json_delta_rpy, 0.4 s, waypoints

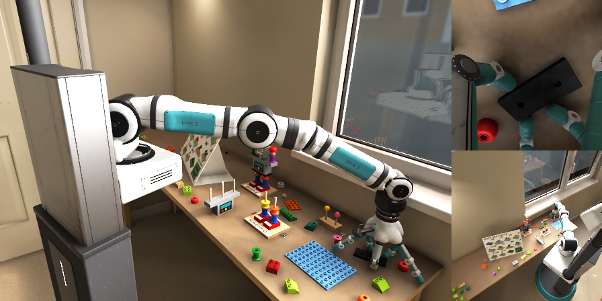R 498 -588 1, 0 0 -100, 99 10 0, 49, tips 0 -33 134, 113 -36 129, 19 26 133, -19 26 133, -113 -37 129. Base. Camera -355 -721 619, 71 61 -35, 66 -75 1

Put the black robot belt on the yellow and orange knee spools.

{"arm": {"position": {"x": 0.2, "y": 0.3, "z": -1.2}, "rotation": {"roll": 0.0, "pitch": 0.1, "yaw": -0.5}, "grip": 0.25, "thumb": {"thumb_x": 0.0, "thumb_y": 5.7, "thumb_z": -1.4}, "index": {"index_x": -0.8, "index_y": 0.2, "index_z": 0.1}, "middle": {"middle_x": -2.8, "middle_y": -3.8, "middle_z": -0.9}, "ring": {"ring_x": 3.0, "ring_y": -3.5, "ring_z": -1.0}, "little": {"little_x": 0.7, "little_y": 0.5, "little_z": 0.5}}, "base": {"forward": 0.0, "left": 0.2, "turn_left": 0.0}}
